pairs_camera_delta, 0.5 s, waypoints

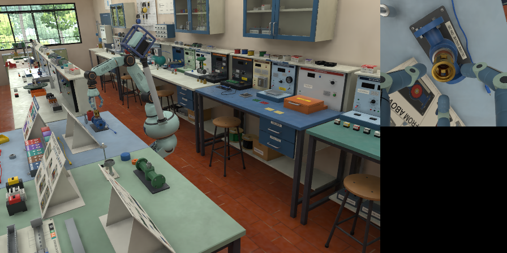R -755 -160 2377, 5 93 37, 88 13 -45, 54, tips 0 -35 147, 30 18 146, -30 18 147. Base. Camera 1723, -5 -93 -37

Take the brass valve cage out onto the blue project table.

position x=+1 y=+32 z=+12 rotation rx=-0.1 ry=+0.5 rz=+0.2 thumb thumb_x=+0 thumb_y=+0 thumb_z=+0 index index_x=+0 index_y=+0 index_z=+0 middle middle_x=+0 middle_y=+0 middle_z=+0
